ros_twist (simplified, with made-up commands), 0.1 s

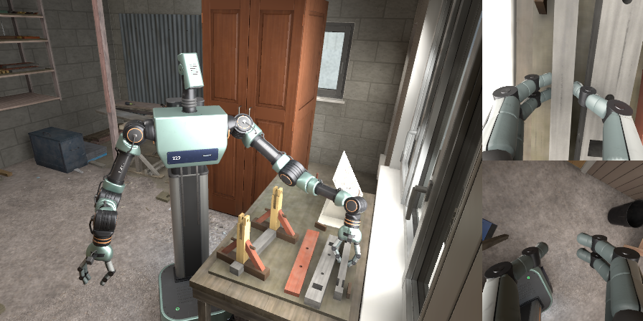R 465 -410 59, 15 -26 -95, -30 -93 21, 38, tips 0 -28 145, 12 27 147, -12 27 146. L 591 539 47, 24 -20 -95, -64 -77 0, 21, tips 0 19 144, 12 -19 146, -12 -19 146. Base. Camera 1425 -163 915, -88 26 -40, 28 96 3

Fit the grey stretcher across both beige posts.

right_twist: {linear: {x: 0.000, y: 0.000, z: 0.000}, angular: {x: 0.00, y: 0.00, z: 0.00}}
right_gripper: {position: 0.039}
right_thumb: {thumb_x: 0.000, thumb_y: 0.000, thumb_z: 0.000}
right_index: {index_x: 0.000, index_y: 0.000, index_z: 0.000}
right_middle: {middle_x: 0.000, middle_y: 0.000, middle_z: 0.000}
left_twist: {linear: {x: 0.003, y: -0.003, z: 0.008}, angular: {x: 0.00, y: 0.00, z: 0.00}}
left_gripper: {position: 0.006}
left_thumb: {thumb_x: 0.000, thumb_y: 0.000, thumb_z: 0.000}
left_index: {index_x: 0.000, index_y: 0.000, index_z: 0.000}
left_middle: {middle_x: 0.000, middle_y: 0.000, middle_z: 0.000}
cmd_vel: {linear: {x: 0.000, y: 0.000}, angular: {z: 0.00}}
